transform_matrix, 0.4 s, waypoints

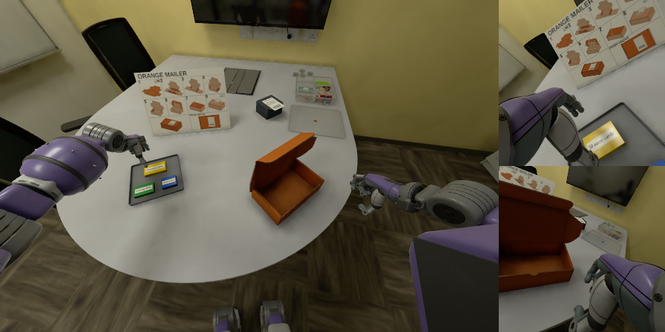R 339 -359 891, 2 24 -97, 99 -10 0, 29, tips 16 17 107, 16 77 107, 6 43 74, -10 40 66. L 629 369 850, 0 -1 -100, -97 -26 1, 78, tips 15 -1 124, 24 -94 125, 7 -93 125, -10 -40 66. Base. Head -6 52. Camera 137 -8 1361, 61 -6 -79, -11 -99 0
right matrix: 0.101 0.995 0.023 0.339 0.965 -0.103 0.240 -0.359 0.241 -0.002 -0.970 0.891; gripper: 0.029; thumb: 0.016 0.017 0.107; index: 0.016 0.077 0.107; middle: 0.006 0.043 0.074; ring: -0.010 0.040 0.066
left matrix: 0.262 -0.965 -0.004 0.629 -0.965 -0.262 -0.006 0.369 0.004 0.005 -1.000 0.850; gripper: 0.078; thumb: 0.015 -0.001 0.124; index: 0.024 -0.094 0.125; middle: 0.007 -0.093 0.125; ring: -0.010 -0.040 0.066
base: 0.000 0.000 0.000
head: -0.105 0.908

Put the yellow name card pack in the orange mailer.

right matrix: 0.100 0.995 0.024 0.339 0.965 -0.103 0.240 -0.359 0.242 -0.001 -0.970 0.891; thumb: 0.016 0.016 0.107; index: 0.016 0.078 0.107; ring: -0.010 0.040 0.067
left matrix: 0.262 -0.965 -0.002 0.630 -0.965 -0.262 -0.004 0.363 0.004 0.003 -1.000 0.771; gripper: 0.071; thumb: 0.015 -0.004 0.124; index: 0.024 -0.090 0.125; middle: 0.006 -0.089 0.125; ring: -0.010 -0.040 0.067
head: -0.105 0.906
